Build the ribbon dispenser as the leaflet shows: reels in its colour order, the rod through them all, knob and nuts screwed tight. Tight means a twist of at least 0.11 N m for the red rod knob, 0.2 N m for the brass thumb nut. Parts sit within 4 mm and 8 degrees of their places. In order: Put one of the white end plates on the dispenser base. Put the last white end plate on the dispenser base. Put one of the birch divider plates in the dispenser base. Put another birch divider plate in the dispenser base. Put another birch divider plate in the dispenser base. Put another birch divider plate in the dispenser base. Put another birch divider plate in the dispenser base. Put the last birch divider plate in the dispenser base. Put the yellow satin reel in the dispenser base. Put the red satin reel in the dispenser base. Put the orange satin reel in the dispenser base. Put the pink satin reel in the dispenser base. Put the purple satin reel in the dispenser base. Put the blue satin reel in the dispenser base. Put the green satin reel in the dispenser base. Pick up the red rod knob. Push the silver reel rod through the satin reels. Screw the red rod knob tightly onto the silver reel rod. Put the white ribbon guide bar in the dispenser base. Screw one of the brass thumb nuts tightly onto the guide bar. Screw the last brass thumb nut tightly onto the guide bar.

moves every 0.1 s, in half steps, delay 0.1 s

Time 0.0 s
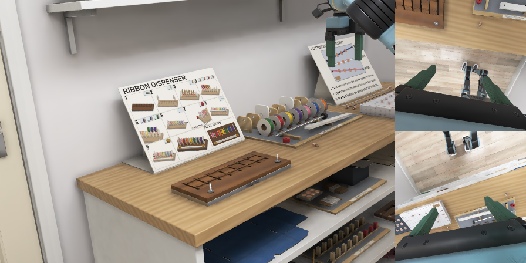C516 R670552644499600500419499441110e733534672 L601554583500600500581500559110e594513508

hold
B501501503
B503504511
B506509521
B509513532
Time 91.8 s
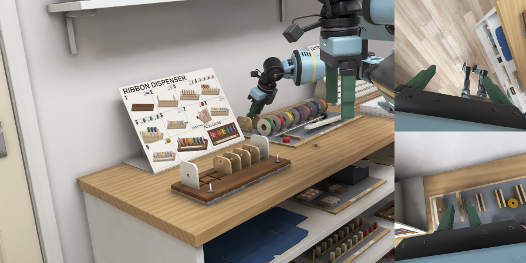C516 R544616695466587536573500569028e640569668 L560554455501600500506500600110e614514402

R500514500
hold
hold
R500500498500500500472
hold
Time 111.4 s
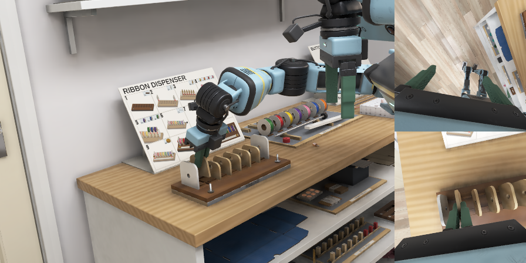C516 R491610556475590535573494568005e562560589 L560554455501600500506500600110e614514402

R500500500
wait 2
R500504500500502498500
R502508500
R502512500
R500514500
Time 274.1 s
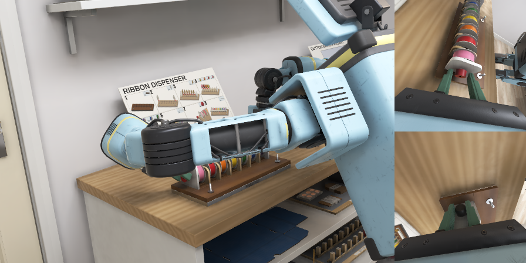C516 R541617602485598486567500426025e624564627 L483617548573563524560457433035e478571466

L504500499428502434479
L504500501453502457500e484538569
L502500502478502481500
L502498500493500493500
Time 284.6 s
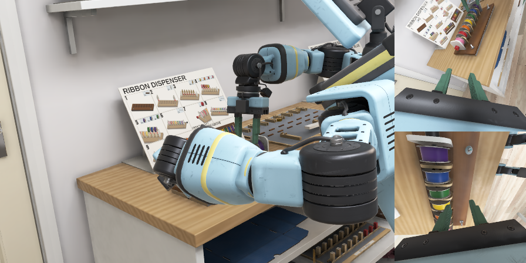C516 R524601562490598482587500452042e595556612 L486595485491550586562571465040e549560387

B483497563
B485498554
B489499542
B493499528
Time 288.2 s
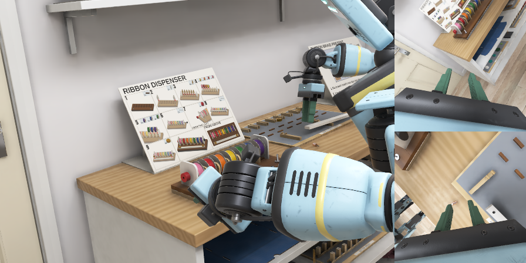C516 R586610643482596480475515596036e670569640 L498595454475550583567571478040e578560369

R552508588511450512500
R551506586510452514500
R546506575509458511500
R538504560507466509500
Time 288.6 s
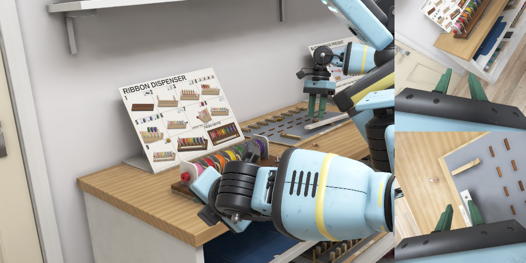C516 R598611662480596480442505581036e677570639 L498595454475550583567571478040e578560369

R525504540505476505500
R515502524504486503500
R505500511502494502500
R501500504
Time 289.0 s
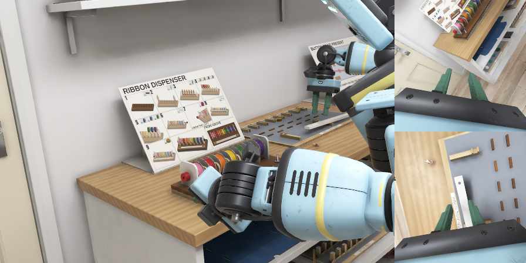C516 R603612669480596480430500571036e678570638 L498595454475550583567571478040e578560369

hold
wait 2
R499508506
R496518512
R495532509
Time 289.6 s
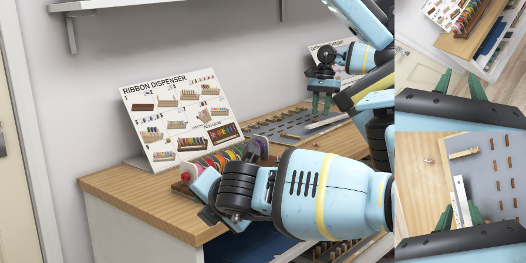C516 R603613670480596480430500571036e678570638 L498595454475550583567571478040e578560369

R493540505
R494536499
R495526495
R496514497
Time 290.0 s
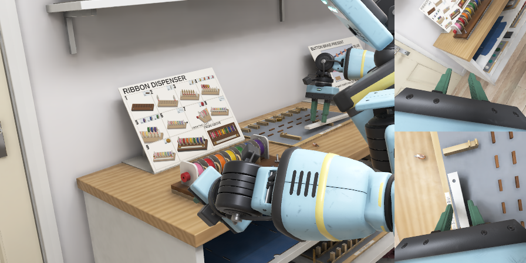C516 R602621671480596480430500571036e677572639 L498595454475550583567571478040e578560369

hold
R500500500
R500500498500500500464
hold
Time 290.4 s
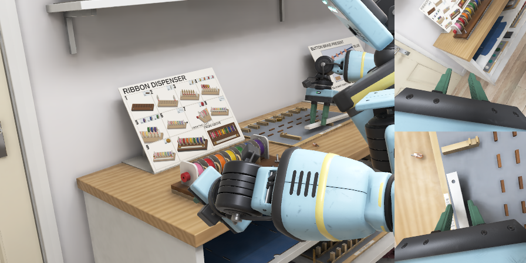C516 R601622671480596480430500571036e677572639 L498595454475550583567571478040e578560369

hold
hold
R500498502
R500490502
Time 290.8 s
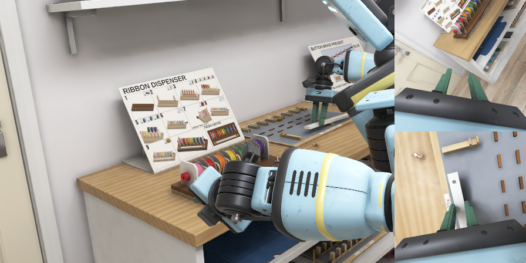C516 R601622671480596480430500571021e677572639 L498595454475550583567571478040e578560369

R500478500
R500462500
R500446500e498484502
R500438500
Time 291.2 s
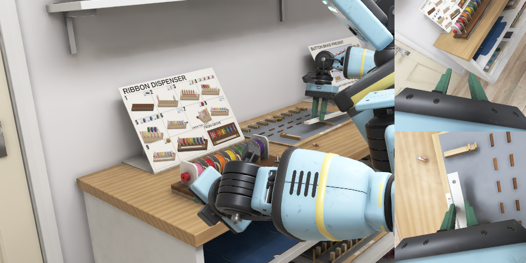C516 R601614671480596480430500572021e676570639 L498595454475550583567571478040e578560369

R500438500
R500454500
R500470500
R500486500
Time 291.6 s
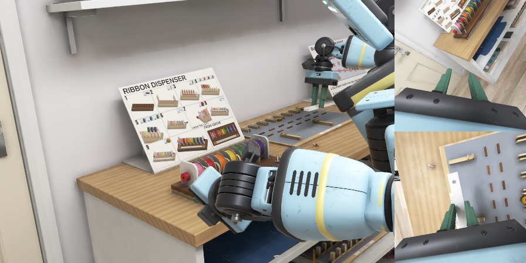C516 R601604671480596480430500571021e675568639 L498595454475550583567571478040e578560369

hold
R500500500
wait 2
R495500491
R487500480
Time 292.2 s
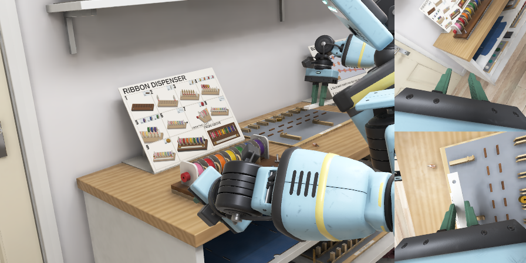C516 R601603671480596480430500571021e675568639 L498595454475550583567571478040e578560369

R475500464500500498500
R463500448
R451500429502500498500
R443498415
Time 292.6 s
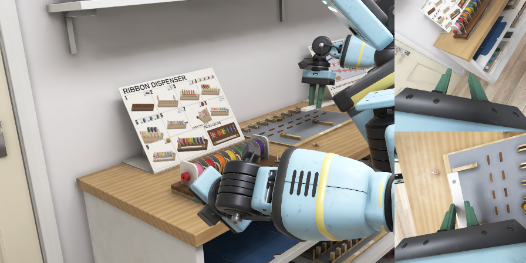C516 R595603662480596481430500572021e673569640 L498595454475550583567571478040e578560369

R440498411500500498500e467498508
R439496413500502498500e458492508
R437494413502502498500
R440494411502500498500
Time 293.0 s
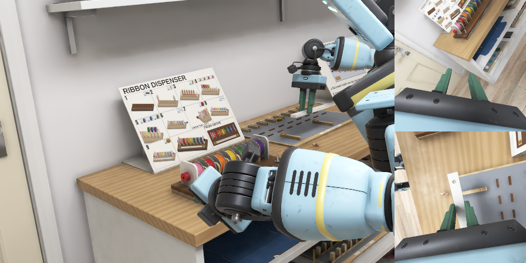C516 R581603643482597482431500572021e664568641 L498595454475550583567571478040e578560369

R438494409
R440494411500500498500
R439494413502500498500
R437492413502502498500e418486495
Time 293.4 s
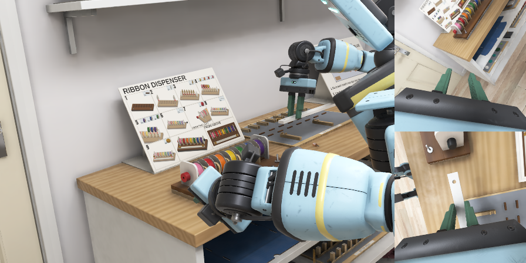C516 R568601623483597483431500572021e649568642 L498595454475550583567571478040e578560369

R438494411502502498500
R440494411502500498500
R439498413502500498500
R437496413
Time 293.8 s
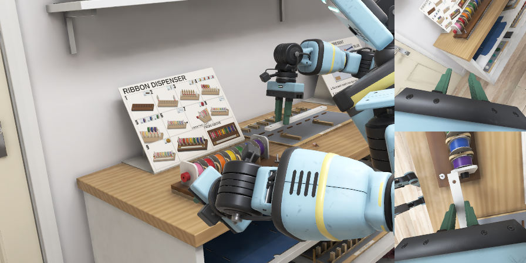C516 R554600604484598485432500573021e630565639 L498595454475550583567571478040e578560369

R438498411502500498500e408484465
R439500413502502498500
R439504413502502498500
R440506411
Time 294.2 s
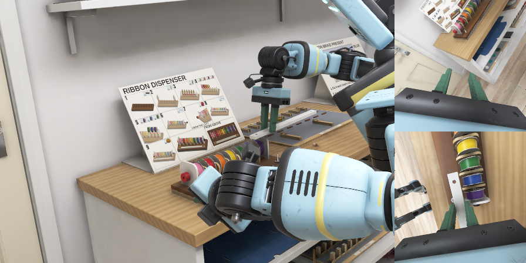C516 R541600585486598487432500574021e610563630 L498595454475550583567571478040e578560369

R438508411502500498500
R437510413
R437514413502500500500
R439516413502502500500
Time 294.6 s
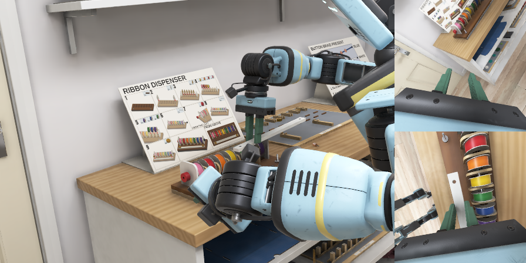C516 R527602565487598488432500574021e592562616 L498595454475550583567571478040e578560369

R439522413
R442526419502500498500
R454532435
R466538453
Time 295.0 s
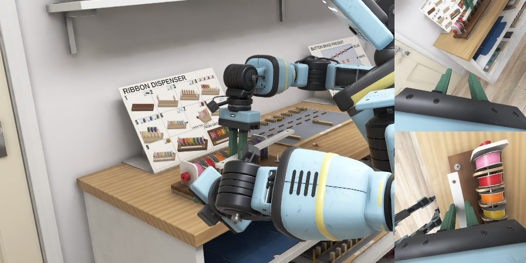C516 R516606549489599489433500574021e582563603 L498595454475550583567571478040e578560369

R483536477
R495526493
R500514500
R500506500
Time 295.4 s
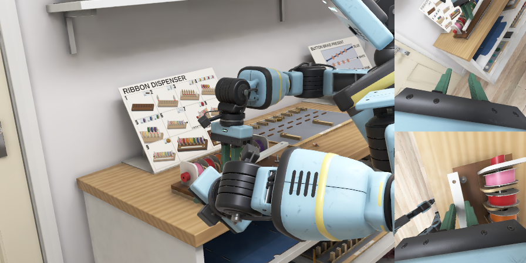C516 R511614542488599489433500574021e578567596 L498595454475550583567571478040e578560369

hold
hold
hold
R495498505502502502500
R490498511503500505500
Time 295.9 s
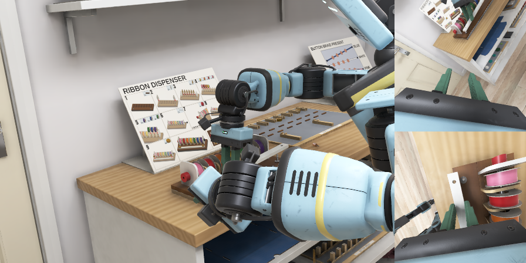C516 R511614543488599490433499574021e578567596 L498595454475550583567571478040e578560369

R486498516505500507500
R484500516505500507500
R486506512503500505500
R493512505
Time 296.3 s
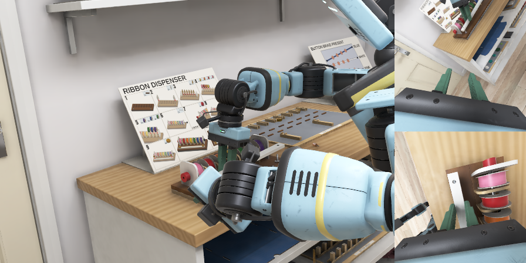C516 R508614546483598493433494574021e578566596 L498595454475550583567571478040e578560369

R498512500502500502500
R500510500
R500508500
R500506500
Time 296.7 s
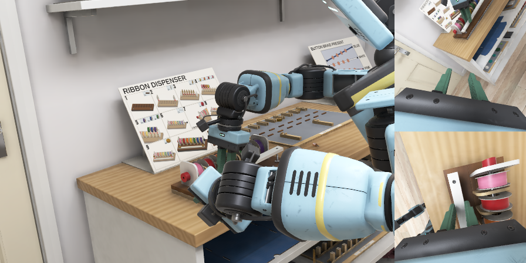C516 R507617546482598494433493574021e578568597 L498595454475550583567571478040e578560369

R500504500
hold
hold
hold
R500504502500498500500
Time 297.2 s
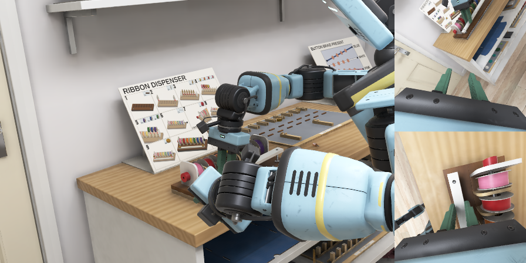C516 R507617546482598494433493574021e578568597 L498595454475550583567571478040e578560369

R500508502
R500508500498498502500e503500506
R500504500495500503500
R500502500495500505500
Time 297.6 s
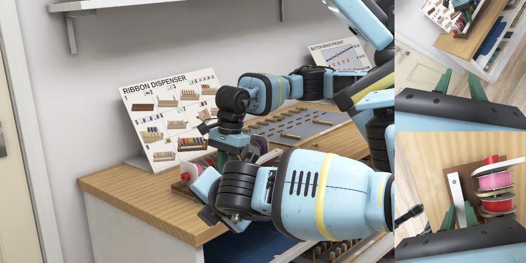C516 R507619546482598493433493573021e579568598 L498595454475550583567571478040e578560369

hold
hold
R500500500498502502500
hold
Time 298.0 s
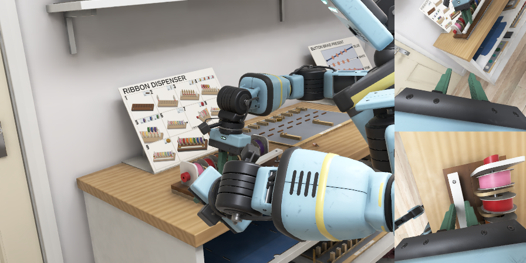C516 R508619546481598492433493574021e579568599 L498595454475550583567571478040e578560369

R500502498
R498502498498502502500
hold
R500500500
